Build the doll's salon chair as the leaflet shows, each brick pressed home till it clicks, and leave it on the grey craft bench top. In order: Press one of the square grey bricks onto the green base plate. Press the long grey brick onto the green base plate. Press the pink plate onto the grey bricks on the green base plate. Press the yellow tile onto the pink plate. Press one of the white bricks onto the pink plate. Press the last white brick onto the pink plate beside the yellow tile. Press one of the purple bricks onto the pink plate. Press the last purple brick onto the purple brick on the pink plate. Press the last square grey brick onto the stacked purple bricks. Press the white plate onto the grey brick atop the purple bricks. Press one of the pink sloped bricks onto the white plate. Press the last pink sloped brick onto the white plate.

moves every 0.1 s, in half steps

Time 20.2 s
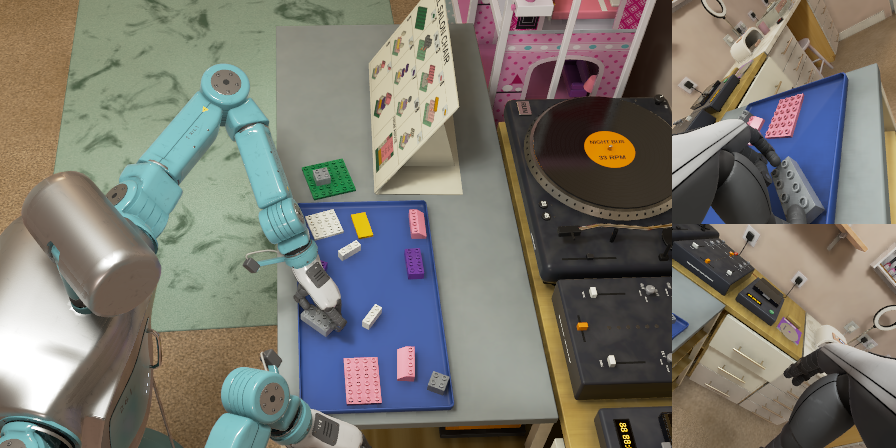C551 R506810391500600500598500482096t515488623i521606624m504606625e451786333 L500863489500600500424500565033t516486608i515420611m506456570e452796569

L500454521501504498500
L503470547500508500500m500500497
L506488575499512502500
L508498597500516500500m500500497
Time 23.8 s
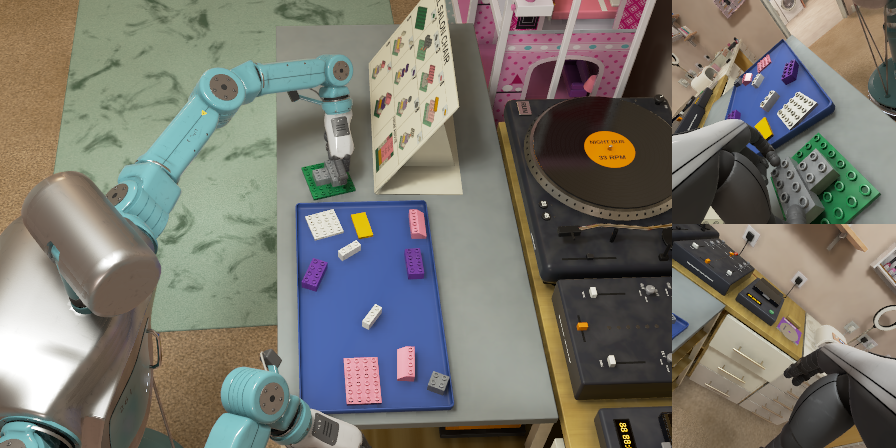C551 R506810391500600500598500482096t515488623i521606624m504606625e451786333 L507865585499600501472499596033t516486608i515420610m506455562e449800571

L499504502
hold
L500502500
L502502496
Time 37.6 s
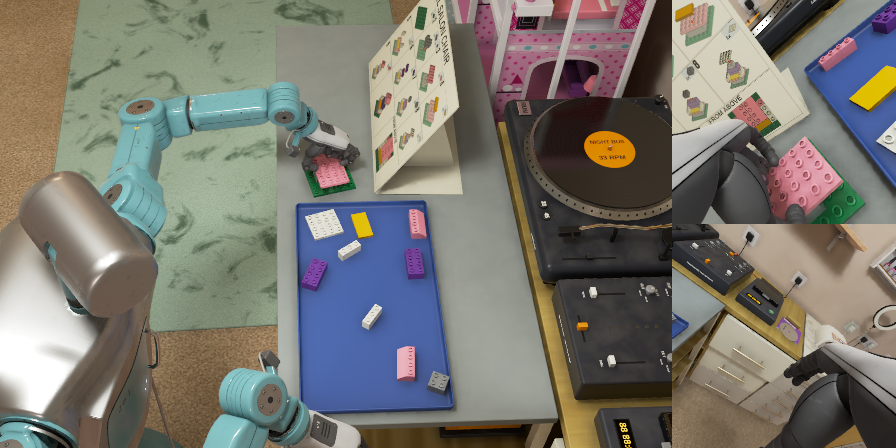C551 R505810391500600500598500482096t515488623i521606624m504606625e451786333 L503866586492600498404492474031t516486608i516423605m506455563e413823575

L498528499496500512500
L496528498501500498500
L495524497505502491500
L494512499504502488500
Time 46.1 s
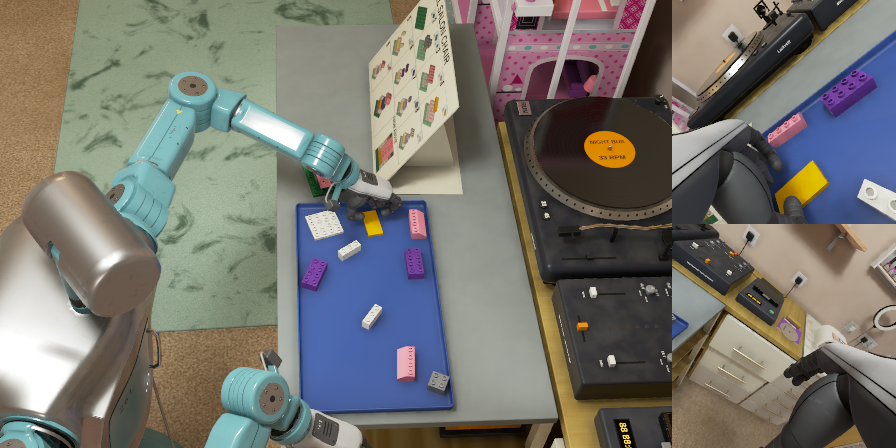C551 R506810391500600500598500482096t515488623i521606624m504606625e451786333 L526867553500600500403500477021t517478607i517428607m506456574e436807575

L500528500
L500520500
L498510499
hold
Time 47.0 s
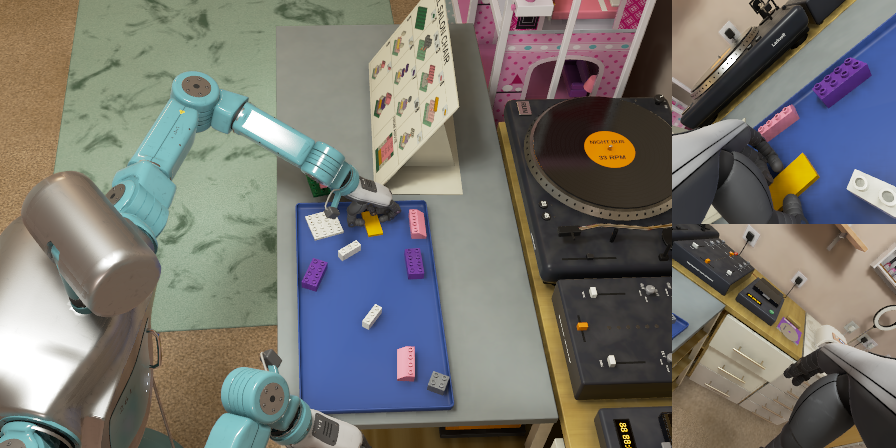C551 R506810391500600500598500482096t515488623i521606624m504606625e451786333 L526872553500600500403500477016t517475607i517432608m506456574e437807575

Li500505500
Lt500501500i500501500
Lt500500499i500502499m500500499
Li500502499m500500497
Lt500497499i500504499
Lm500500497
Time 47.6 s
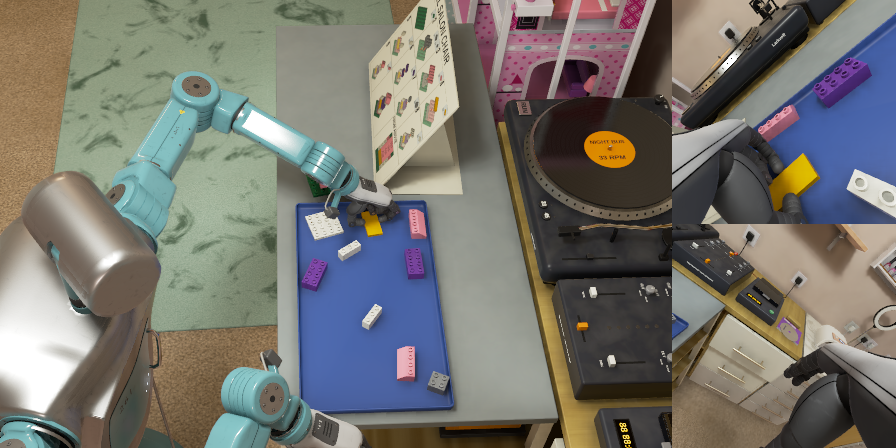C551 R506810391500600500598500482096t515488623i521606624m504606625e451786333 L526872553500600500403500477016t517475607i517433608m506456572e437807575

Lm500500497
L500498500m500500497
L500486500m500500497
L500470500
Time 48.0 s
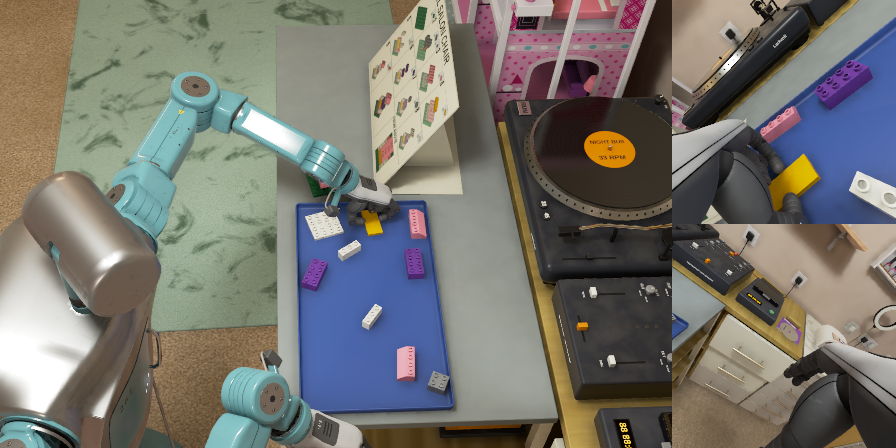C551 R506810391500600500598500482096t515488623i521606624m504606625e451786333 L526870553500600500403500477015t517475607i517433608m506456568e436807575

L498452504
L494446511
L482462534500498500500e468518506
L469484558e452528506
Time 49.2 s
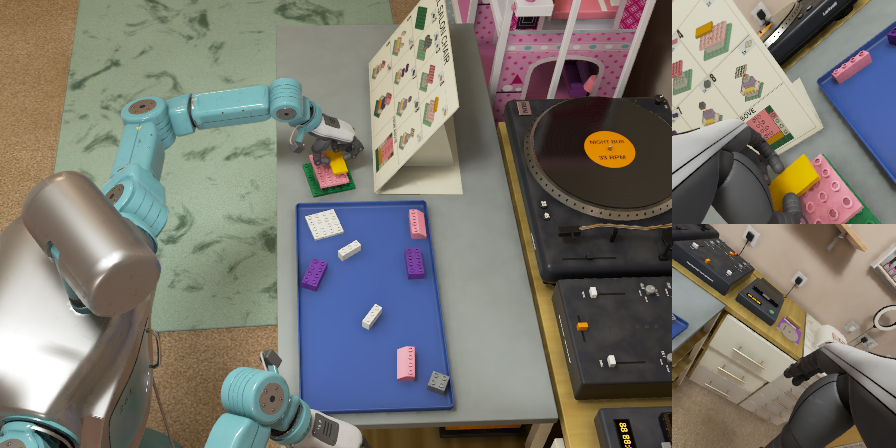C551 R506810391500600500598500482096t515488623i521606624m504606625e451786333 L507861587500600500404500472015t517475607i517433608m506456567e413823574

hold
hold
hold
L500502500497498501500
L499506502496498500500
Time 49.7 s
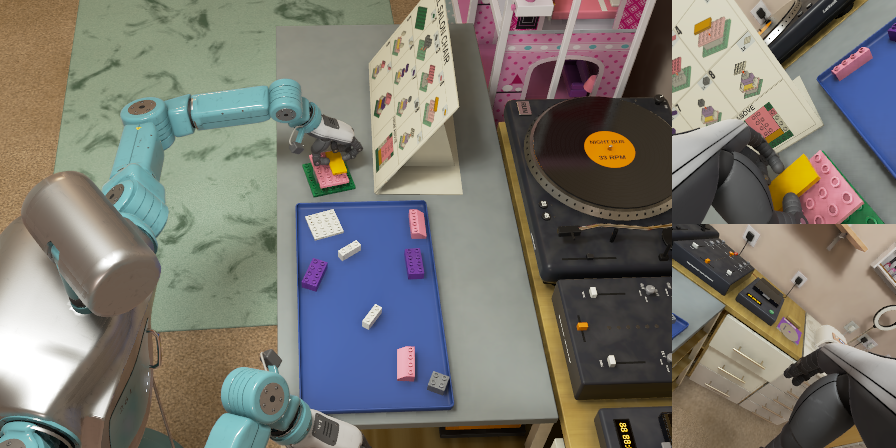C551 R506810391500600500598500482096t515488623i521606624m504606625e451786333 L507862587500600500404500471015t517475607i517433608m506456567e412823574

L499510502
L500512500498500499500
L502508501
hold
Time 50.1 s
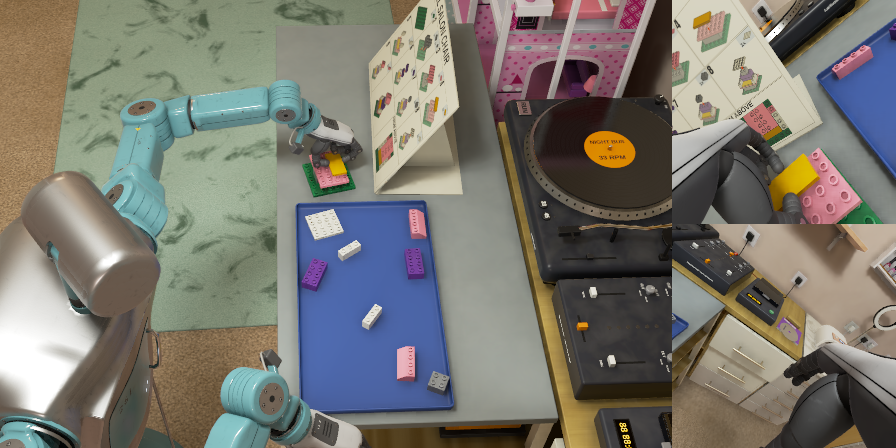C551 R506810391500600500598500482096t515488623i521606624m504606625e451786333 L507864588501600498404500471015t517475607i517433608m506456567e412824574

L499504502
L497504501
L499504497
hold
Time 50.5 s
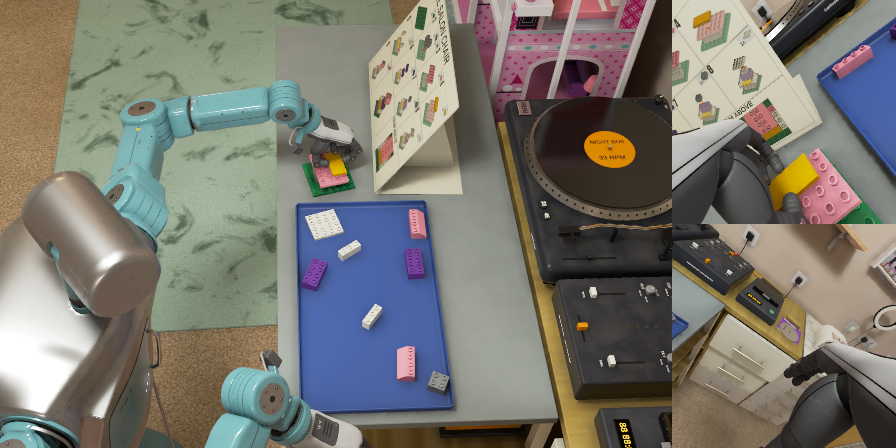C551 R506810391500600500598500482096t515488623i521606624m504606625e451786333 L507864588501600498404500471015t517475607i517433608m506456567e412824574

hold
L500504500
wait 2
L500502500t500499499i500502499
L500498500t500499500i500501500
L500492500t500501500i500499500
L503486499t500502500i500498500
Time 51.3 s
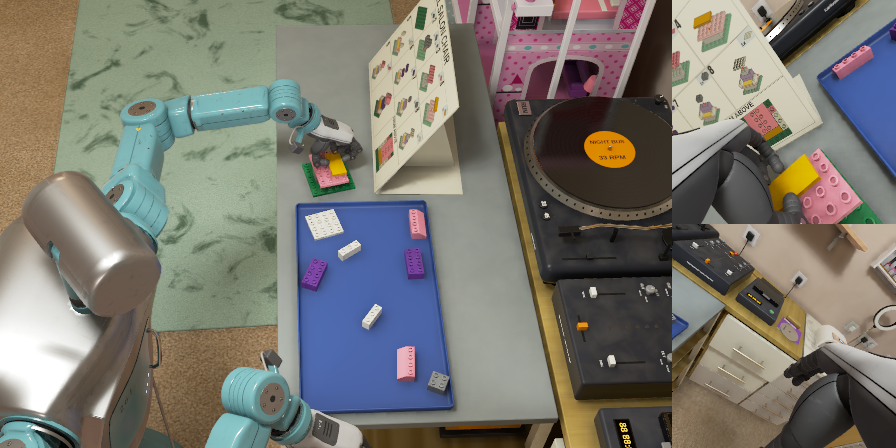C551 R506810391500600500598500482096t515488623i521606624m504606625e451786333 L507863588500600498404500471016t517475607i517433608m506456567e412824574

L512488502502500496500t500503500i500497500e507488504
L522494505505500496500t499503500i499495500m500500503
L526500507505500494500m500500505
L523502508505500494500t500501500m500500505
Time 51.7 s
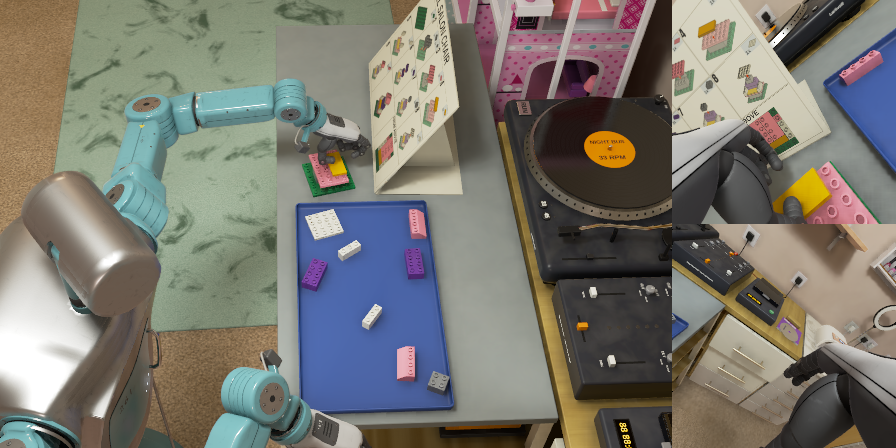C551 R506810391500600500598500482096t515488623i521606624m504606625e451786333 L511862588503600500404503471021t516478607i517428608m506456570e414822575

L513506505m500500504
L504512500
L501518498
L499522497m500500501
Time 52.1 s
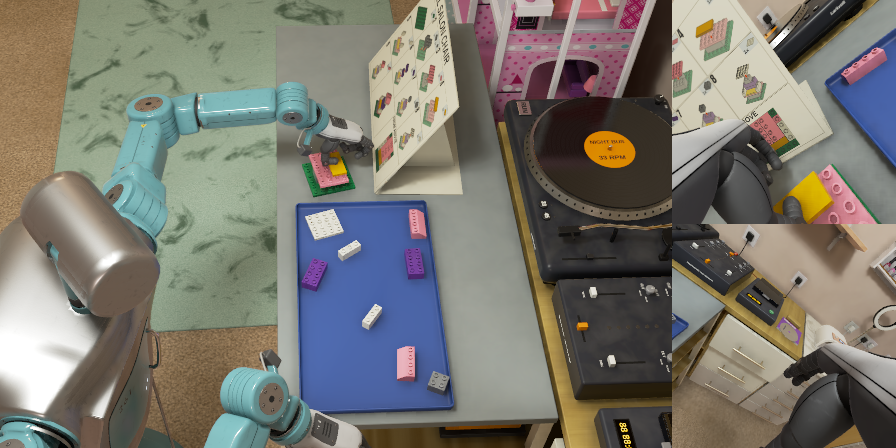C551 R506810391500600500598500482096t515488623i521606624m504606625e451786333 L513863589505600502404505471021t516478606i516427608m506456574e415822575

L501528498
L500532500t501501501
L500528500t502501502
L499524502
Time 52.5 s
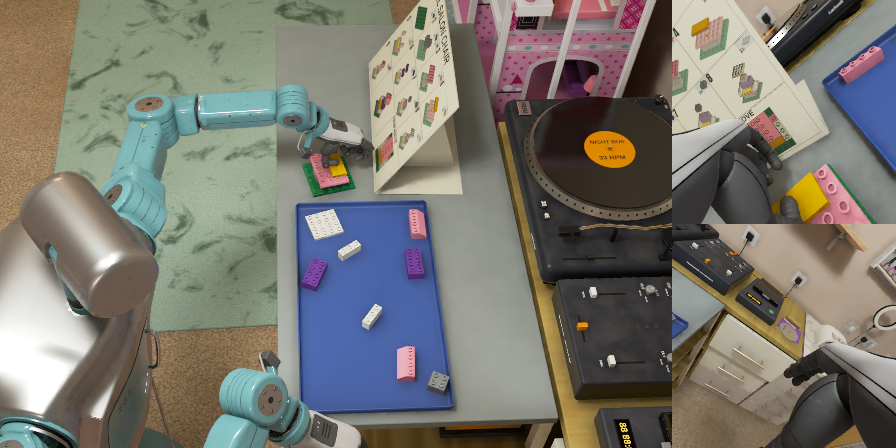C551 R506810391500600500598500482096t515488623i521606624m504606625e451786333 L513864588505600502404505471020t515477604i516427608m506457574e415822575

L498512504t503502503
L496496507
L497472505t503503503
L499454502t502503502
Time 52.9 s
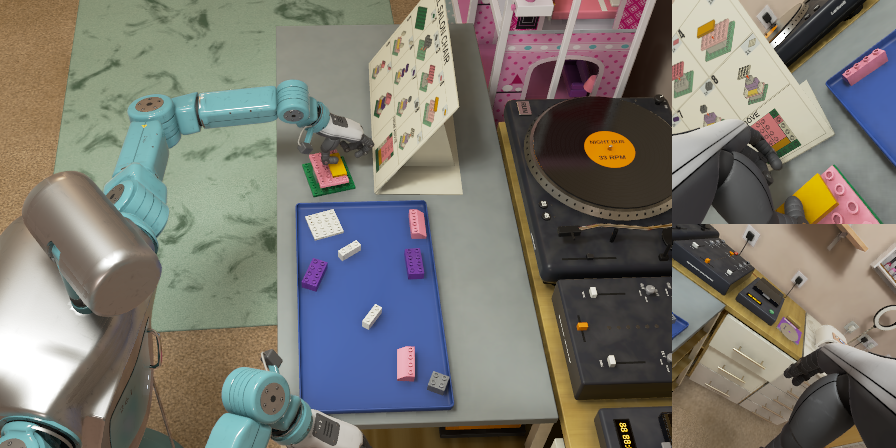C551 R506810391500600500598500482096t515488623i521606624m504606625e451786333 L513862589504600502404504471022t517479607i516427608m506457574e416822575

L500464500t500501500
L500486500t499499499
hold
Lt499499499
hold
Lt500501503i500497505m500500504
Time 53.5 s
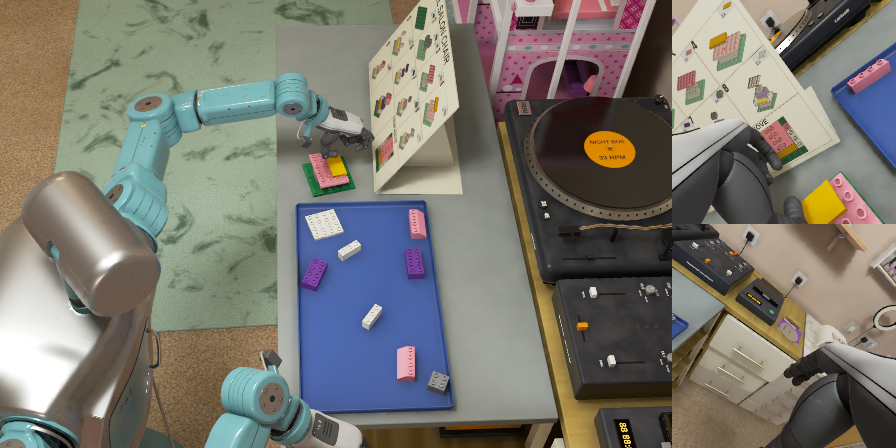C551 R506810391500600500598500482096t515488623i521606624m504606625e451786333 L513857589505600502404505471022t517479606i516427608m506457574e416821575

Lt501510513i500487514m499499520
Lt500522517i501475516m498478542
Lt500530513i503472510m498445546
Lt500524505i505481503m499445531
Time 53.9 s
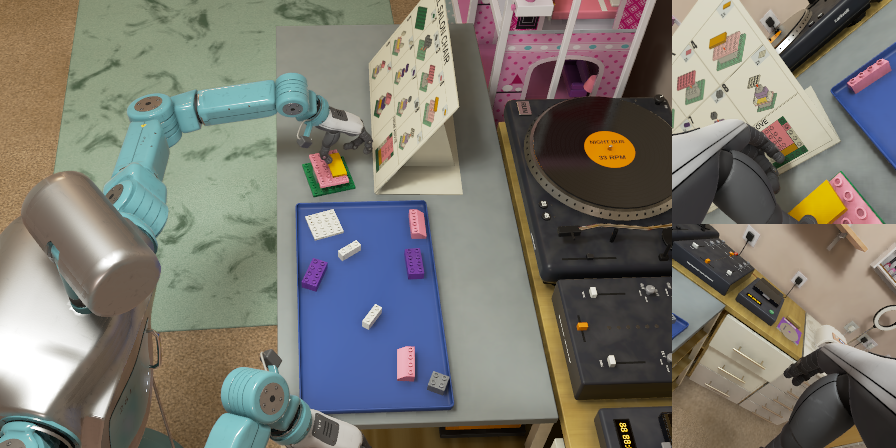C551 R506810391500600500598500482096t515488623i521606624m504606625e451786333 L513857589505600502404505471063t517498623i517403625m504439615e416821575

Lt499513500m500460510
Lt498505499m500480500
Li501500500
Lt499498501i500501501m500499500
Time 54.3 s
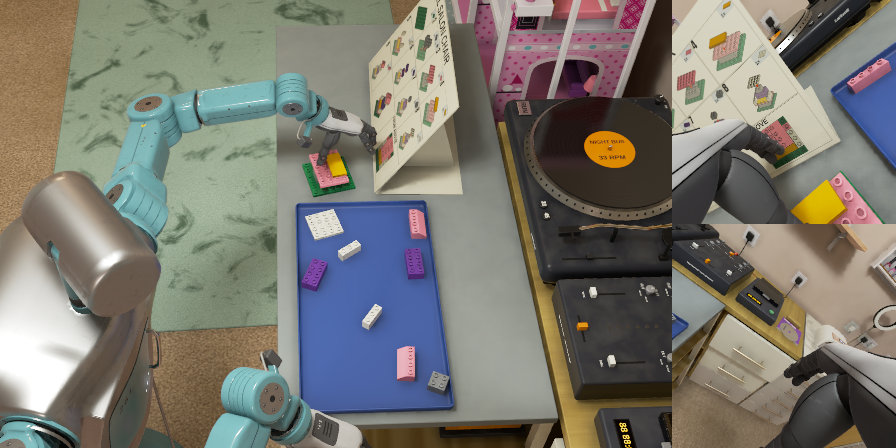C551 R506810391500600500598500482096t515488623i521606624m504606625e451786333 L512857589505600502404505471096t516512623i521395625m504397626e416821575

L501500489500504500500t500490501i500506501m500509500
L503500472500508500500t500489501i500511501m500512500
L507500447499514502500t500487501i500513500m500512500
L511500420499520502500i500511500m500512500e510488503
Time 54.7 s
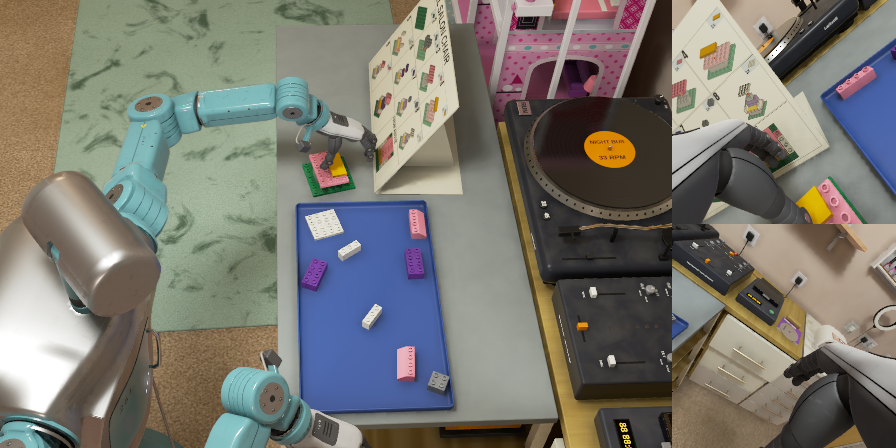C551 R506810391500600500598500482096t515488623i521606624m504606625e451786333 L513857585505600502403505475085t515504624i521404626m504405625e416821575

L515500399501526503500i500510500m500512500
L514500392501528503500i500511500m500512500
L513502389499528502500t499499498i500511500m500512500
L513502389499528502500t499494499i500511500m500512500
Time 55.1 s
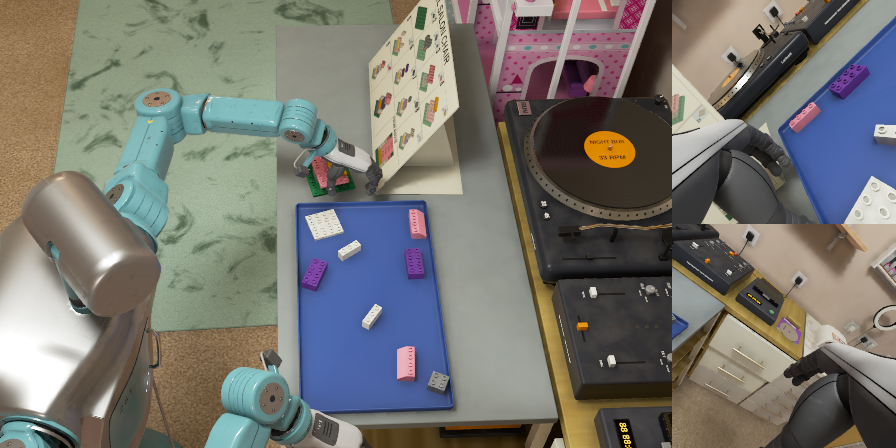C551 R506810391500600500598500482096t515488623i521606624m504606625e451786333 L516858561503600502400503496061t515496625i521420626m504421626e420818576

L514502392499530502500t500491500i500512500m500511500
L514504392499530502500t500490500i500506500m500505500
L514506392499528502500t500490500i500506500m500504500
L515504390499528502500t500489500
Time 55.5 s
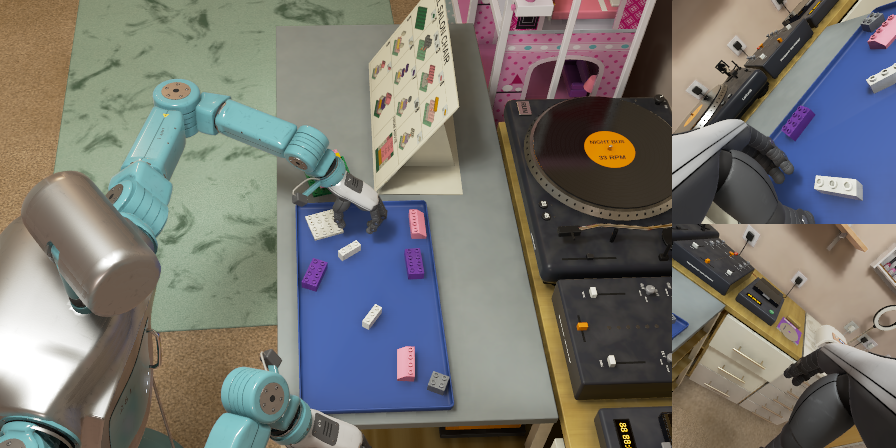C551 R506810391500600500598500482096t515488623i521606624m504606625e451786333 L519858538502600501401502517041t515486625i521430626m504430626e430812576

L515504390499528502500t500489500
L514504392497528501500t501490498i500507498m500504499
L514506392497528501500t500498500i500500499m500500499e576444472
Re500502500 L514506392499528502500t500499500i500499500m500499500e582450464
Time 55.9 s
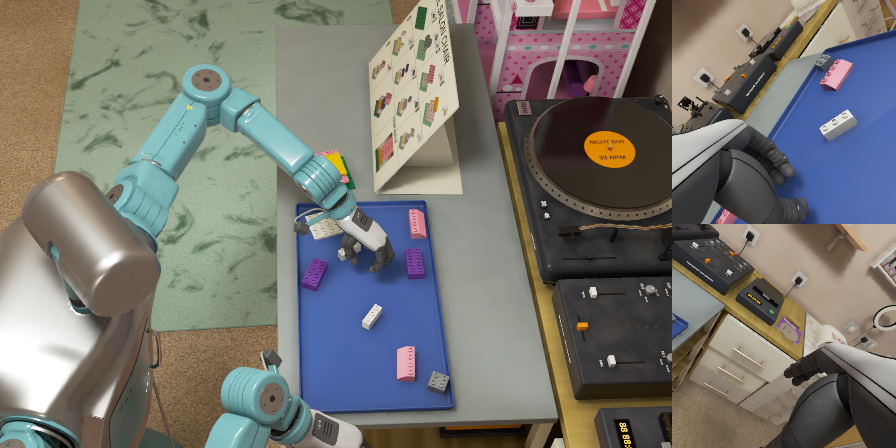C551 R506810391500600500598500482096t515488623i521606624m504606625e451786333 L522859518501600501406501534026t516475624i521435625m504433625e446799572

L514504396499528502500e580456459
L513504403497526501500t500499500e573462455
L510504426497520501500e556476462
L505506455500512500500
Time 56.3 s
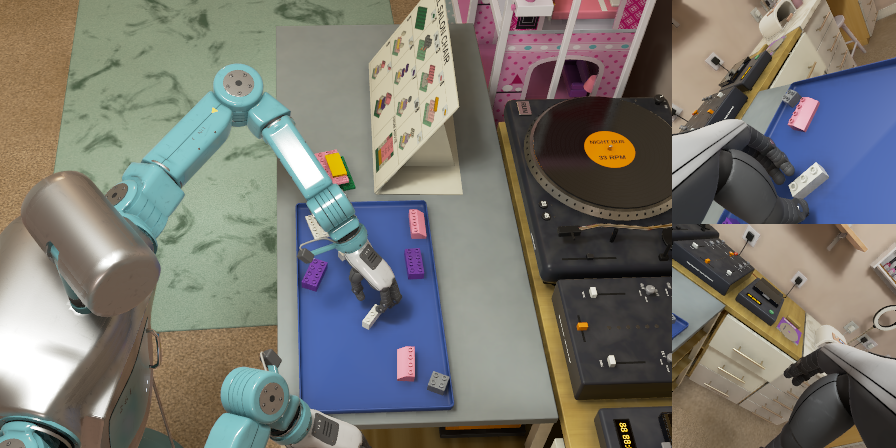C551 R506810391500600500598500482096t515488623i521606624m504606625e451786333 L524860495500600500415500553028t515475625i521432625m504432625e461791563

L503504481
L501500494498502499500
hold
L499500502
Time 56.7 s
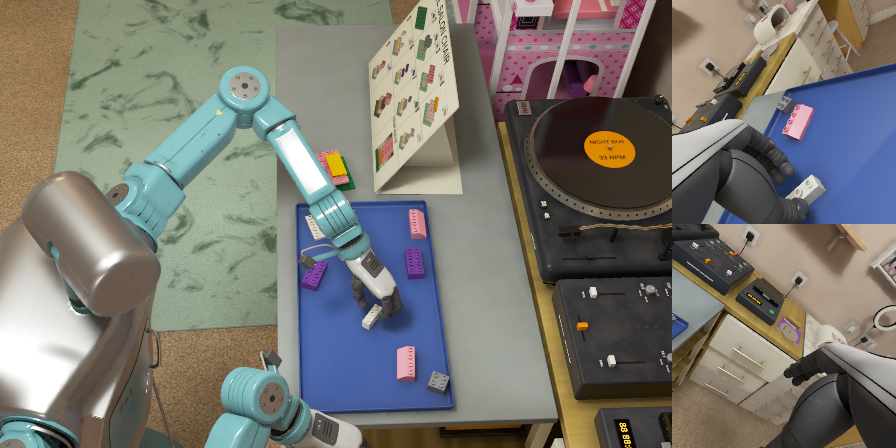C551 R506810391500600500598500482096t515488623i521606624m504606625e451786333 L525861492500600500417500555028t515475624i521432625m504432625e463791561

hold
L500506500
L501516498
L503522499
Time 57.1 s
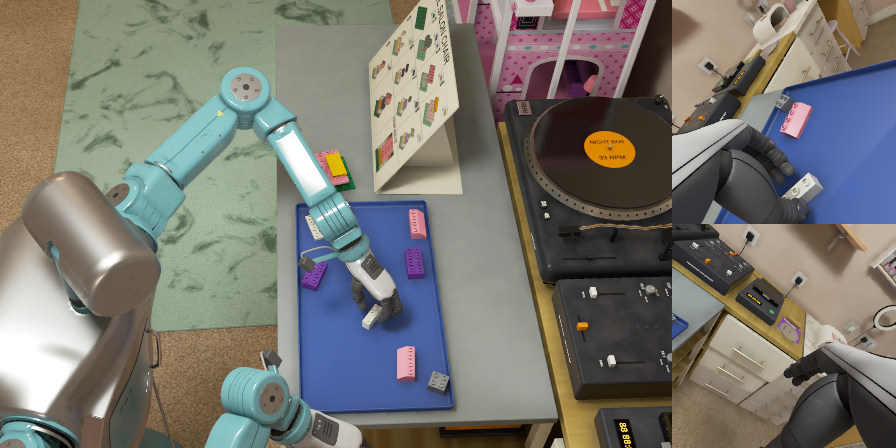C551 R506810391500600500598500482096t515488623i521606624m504606625e451786333 L525863492500600500417500555028t515475624i521432625m504432625e463791561

L503522499
L503516499
L500510500
hold
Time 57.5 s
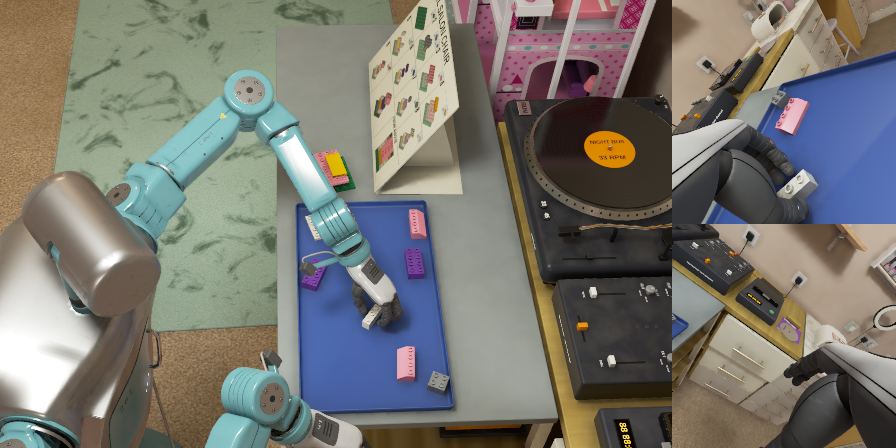C551 R506810391500600500598500482096t515488623i521606624m504606625e451786333 L525866492500600500417500555028t515475624i521432625m504432625e465792560

hold
Lt500499500i500501500m500501500
Lt500495500i500505500m500505500
L499500502
Lt500495500i500505500m500505500
Lt500495500i500505500m500505500
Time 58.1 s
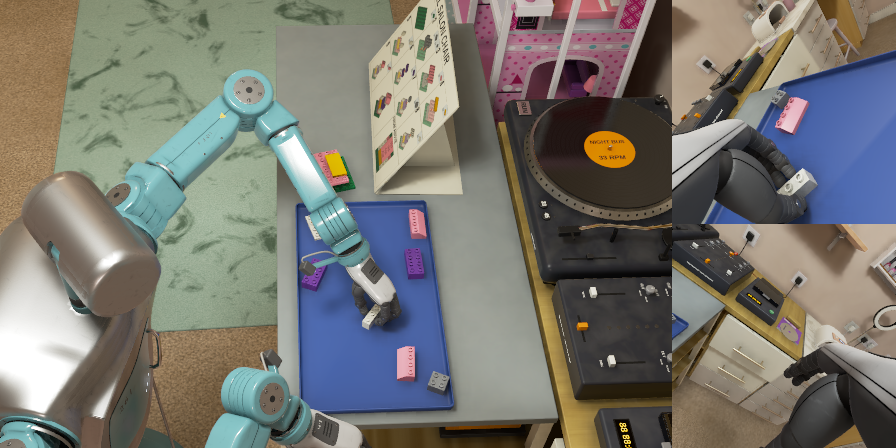C551 R506810391500600500598500482096t515488623i521606624m504606625e451786333 L525866492500600500417500555020t516471624i521436625m504436625e464792560

Li500505500m500505500
L500496500t499496500i500506500m500505500
L500484500t500494498i500504499m500502499
L499470502t502479492i500513495m500506497
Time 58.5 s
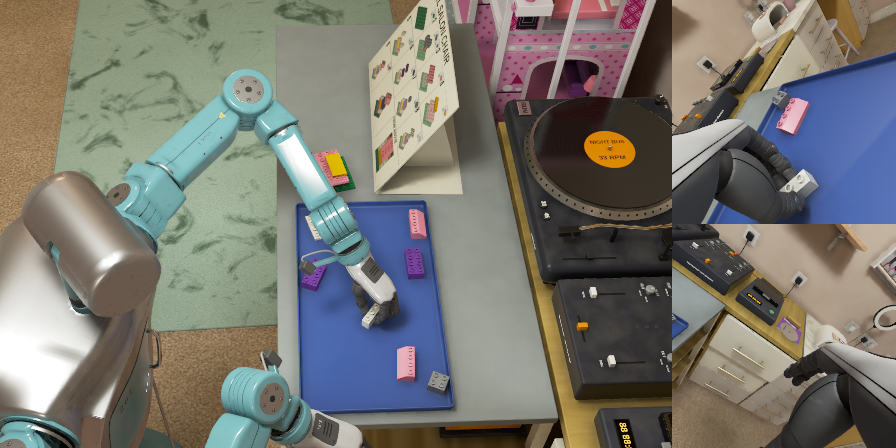C551 R506810391500600500598500482096t515488623i521606624m504606625e451786333 L525865492500600500417500555013t515468625i521441626m504440626e464792561

L496460507500502500500t504467484i499520490m500510494
L495456518500504500500t504468485
L492468545500510500500t504467485i498522490m501512495
L487486572500516500500t504467484i499524489m501513495
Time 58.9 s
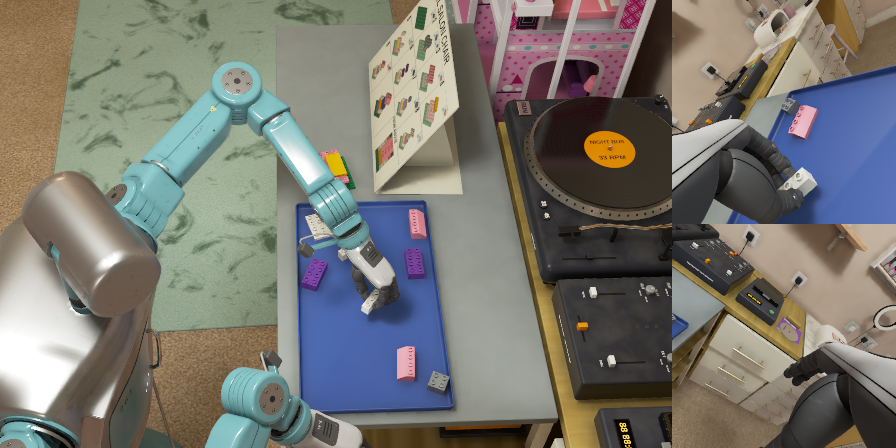C551 R506810391500600500598500482096t515488623i521606624m504606625e451786333 L524856497500600500419500558009t516465624i522441625m504440625e458791564

L482498590500520500500
L480498598502524501500t504468485i496521490m500512494
L479498600502526501500t503470486i501521491m501510495
L479498600500526500500t502471488i499519492m501509496
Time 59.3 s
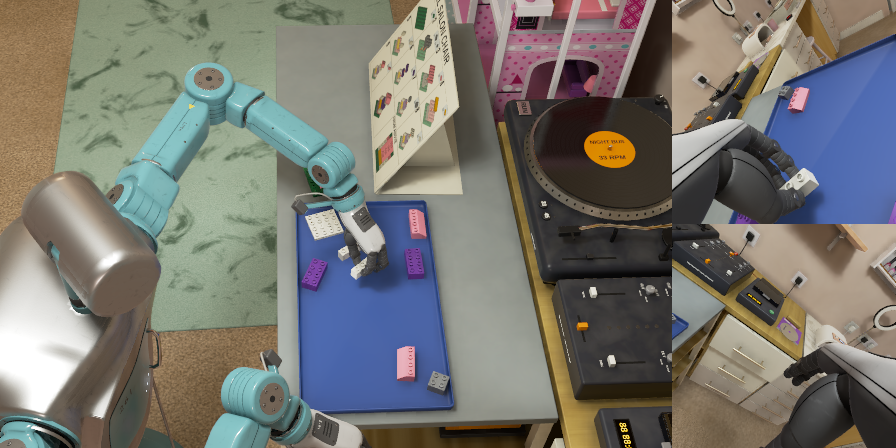C551 R506810391500600500598500482096t515488623i521606624m504606625e451786333 L520856517500600500429500570009t516467624i528444625m504440626e444800573

L480500602500524500500t502472488i492514494
L480498602502524501500t505474490i491512495
L480498602502526501500t508476490i498514494m500510495
L481498601503526499500t507477491i498514494
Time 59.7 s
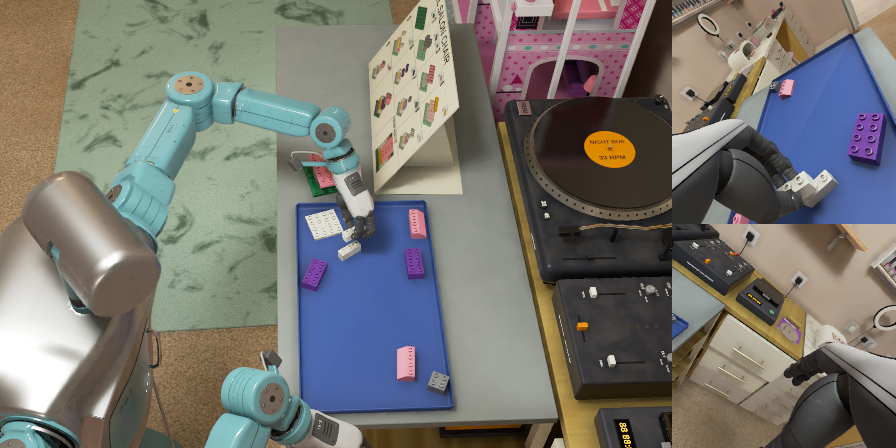C551 R506810391500600500598500482096t515488623i521606624m504606625e451786333 L515856538500600499443501582010t514466624i521442625m504440626e435808575

L480498602502524501500
L480498602502524501500
L480498602502524501500t504474490i500518493
L481498601504524500500t503473489i500519492
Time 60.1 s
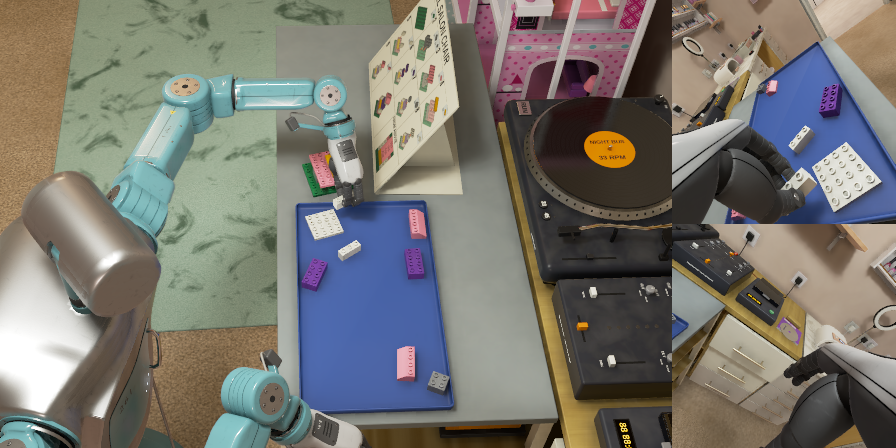C551 R506810391500600500598500482096t515488623i521606624m504606625e451786333 L511855560500600498458502591009t517466624i520441625m504442624e434809575

L483498593504522500500t503472488
L486498578504518502500
L492502550504512502500
L498506526t502473489
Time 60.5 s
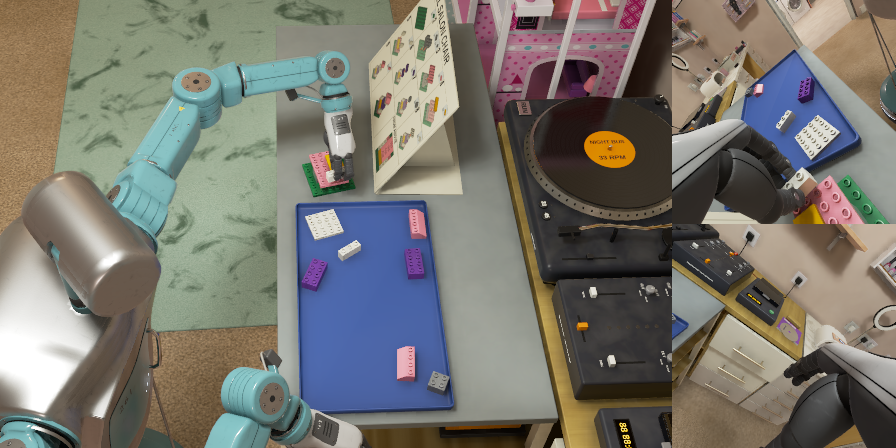C551 R506810391500600500598500482096t515488623i521606624m504606625e451786333 L508855575500600499469501595009t517466624i521441625m504442624e439804574

L499504511502502501500
L501502503502502501500
hold
hold
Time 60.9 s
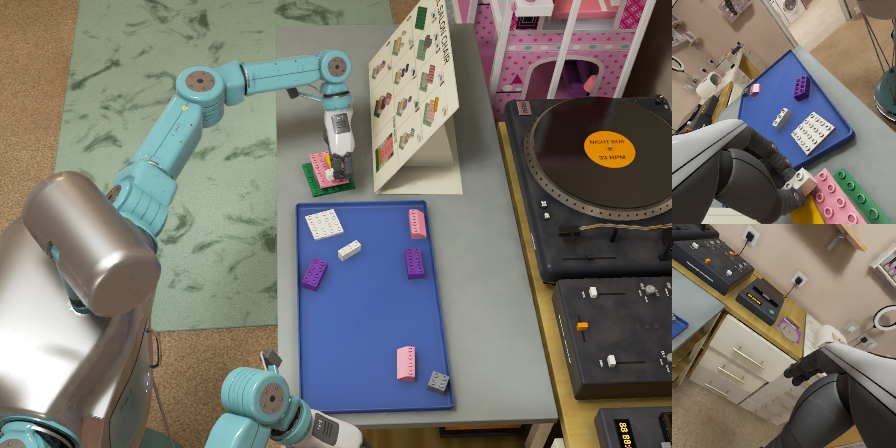C551 R506810391500600500598500482096t515488623i521606624m504606625e451786333 L508856577500600500472500596009t517466624i521441625m504442624e440803574

L501502498494512503500t502475489i499518492m501507497
L504504497486520504500
L506502497489516503500
L503502499
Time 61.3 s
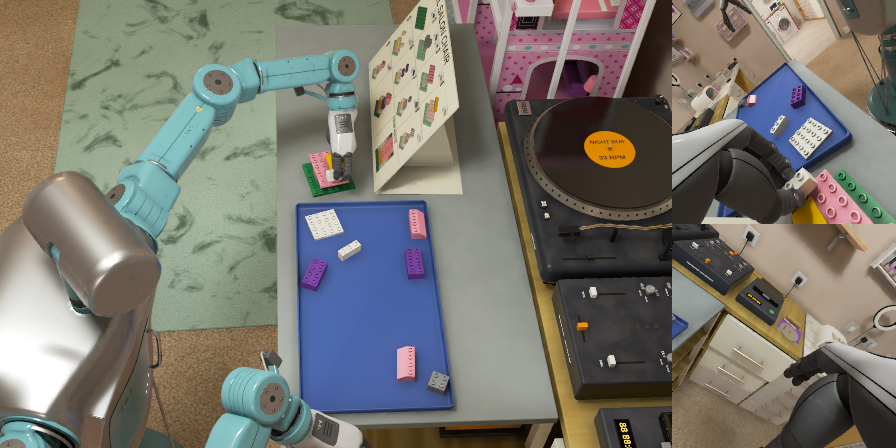C551 R506810391500600500598500482096t515488623i521606624m504606625e451786333 L508856576498600494480505598009t517466624i521441625m504442625e448799571

L500504500t501473488i499519492
L500508500
L499508502t501472488m500508497
L498504504t502472488
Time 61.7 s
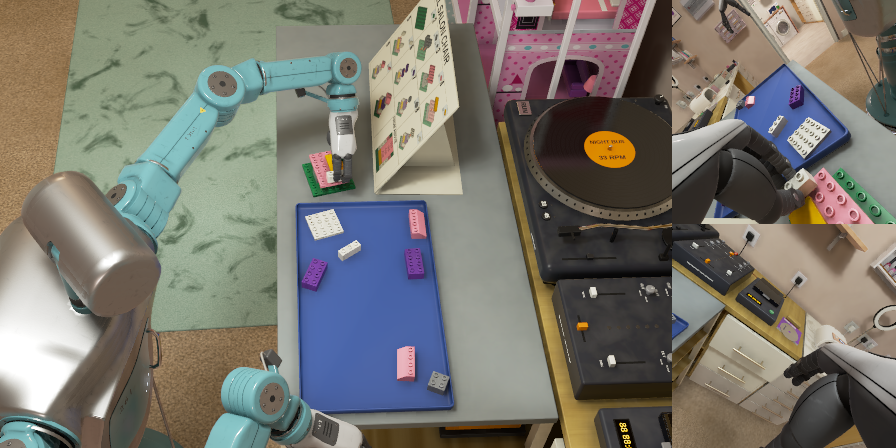C551 R506810391500600500598500482096t515488623i521606624m504606625e451786333 L508858576497600494481506598009t516466624i521441625m504441625e449799570

L498502504m500509496
L501502503t503473489
L502502501
L502502501
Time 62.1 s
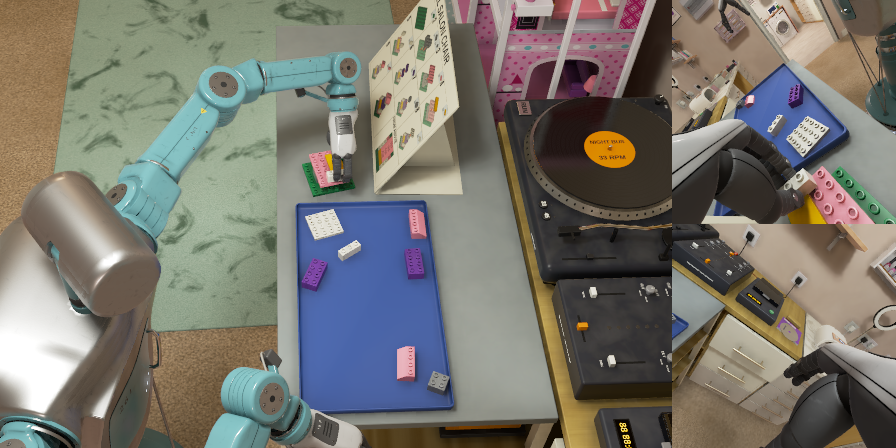C551 R506810391500600500598500482096t515488623i521606624m504606625e451786333 L508858577497600494482506598010t515466624i521441625m504441625e450799570

L500502500
L496502498t503474489i499518492
hold
L500504500
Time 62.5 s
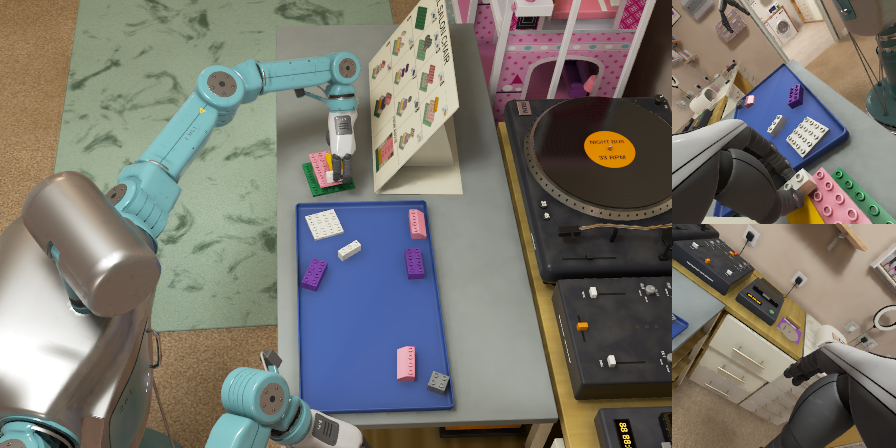C551 R506810391500600500598500482096t515488623i521606624m504606625e451786333 L508858577497600494481506598010t515466624i520441625m504441625e449799571

hold
hold
hold
L499500502500494500500
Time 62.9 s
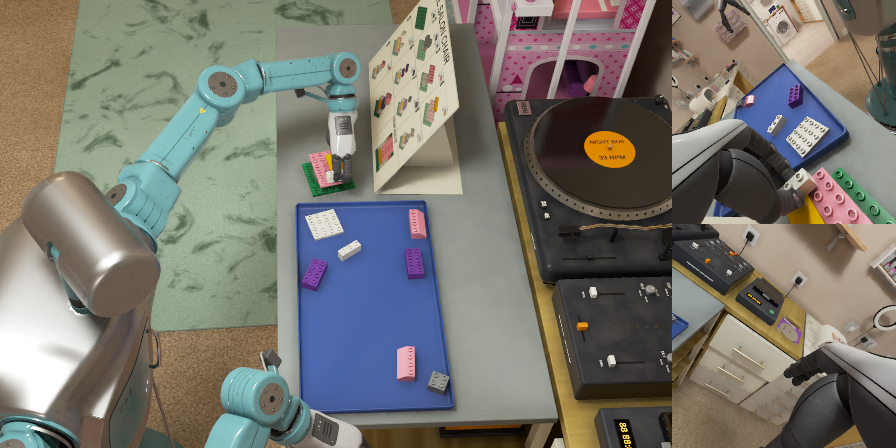C551 R506810391500600500598500482096t515488623i521606624m504606625e451786333 L508858577497600494481506598009t516466624i520441625m504441625e449799570

L499498502500488500500
hold
L500502500500496500500
hold
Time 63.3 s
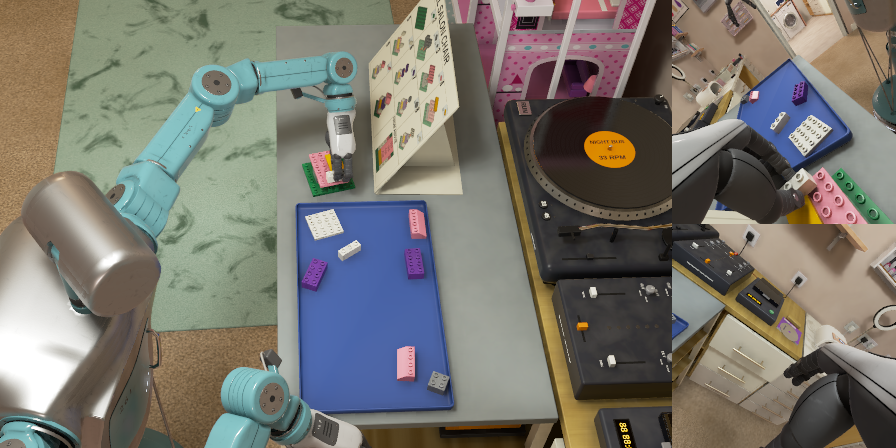C551 R506810391500600500598500482096t515488623i521606624m504606625e451786333 L508858577497600494476505597009t516466624i520441625m504441625e447800571

L501502498
L500500500
L501500503
L499500502t502473489
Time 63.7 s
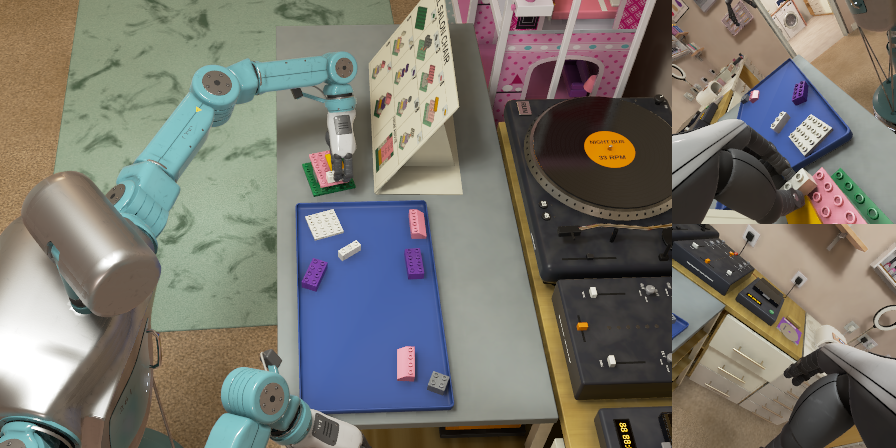C551 R506810391500600500598500482096t515488623i521606624m504606625e451786333 L508858577497600494476506597009t516466624i520441625m504441625e447800571

L496502498
hold
L500502500
L502502501
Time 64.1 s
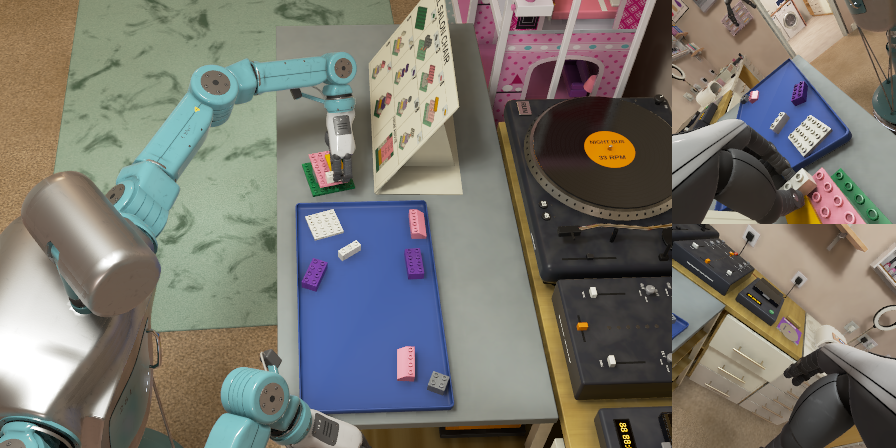C551 R506810391500600500598500482096t515488623i521606624m504606625e451786333 L507858577497600494476505597009t515466624i520441625m504441625e446800572

hold
hold
L500506500
L500510500
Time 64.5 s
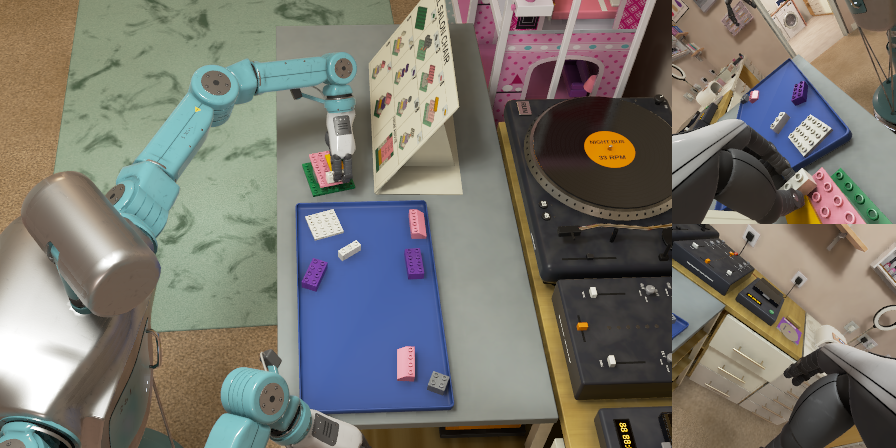C551 R506810391500600500598500482096t515488623i521606624m504606625e451786333 L508859577498600494476506597009t515466624i520441625m504441625e446800572

L500512500
L500514500
L500514500
L499516502
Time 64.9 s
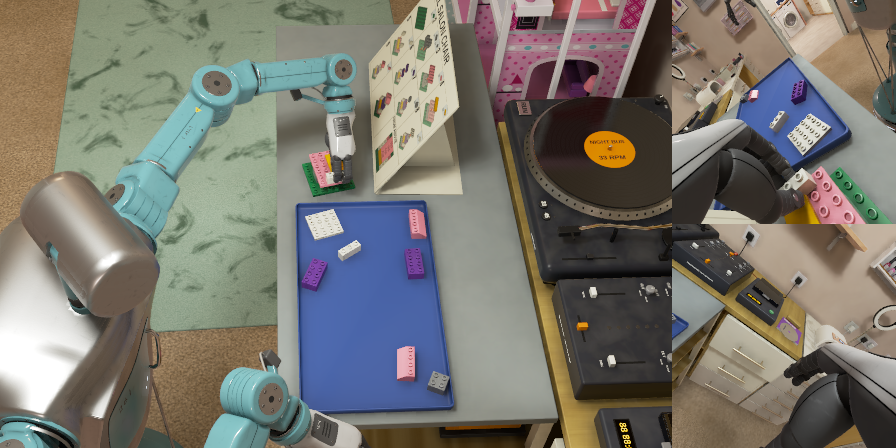C551 R506810391500600500598500482096t515488623i521606624m504606625e451786333 L508859577498600494476505597009t515466624i520441625m504441625e447800571

L499518502
hold
hold
L499508502t501486495i500509497m501504498
L499502502t500501500i500501500m500501500
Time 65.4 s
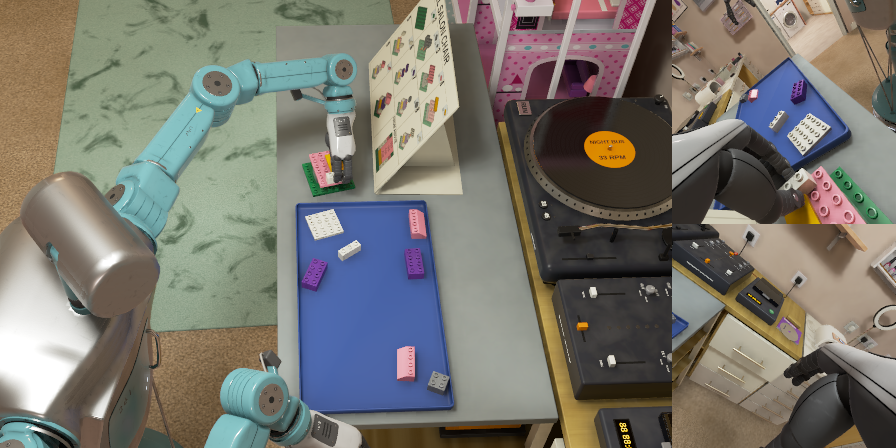C551 R506810391500600500598500482096t515488623i521606624m504606625e451786333 L508859577497600494476505597010t516466624i520441625m504441625e447800571

L500500500i500499500m500499500
Lt500502500i500499500m500499500
Lt500501500i500498500m500498500
L500498500t500502500i500497500m500497500
L500486500t500507500i500493500m500493500
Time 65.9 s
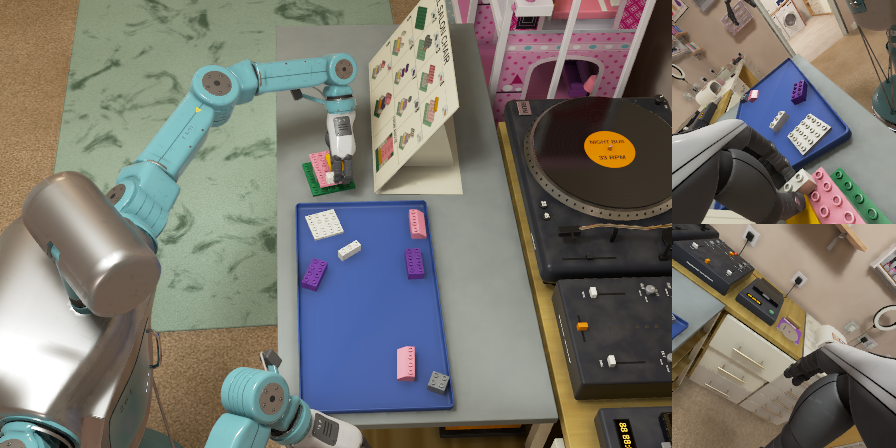C551 R506810391500600500598500482096t515488623i521606624m504606625e451786333 L508859577497600494476505597015t516469624i520439625m504439625e447800571

L499474497i501494500m500493500
L502472483500496500500t500505500
L505478464500490500500t500501500i501498500
L508488437502482501500
